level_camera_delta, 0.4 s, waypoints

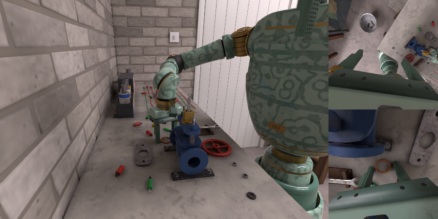R 6 321 561, 0 100 -1, -89 -1 -46, 56. L 198 -22 174, 0 100 0, -48 0 87, 110. Base. Camera 334, 0 35 94, 100 0 0

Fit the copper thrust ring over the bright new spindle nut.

R500498500500500500475 B500500500
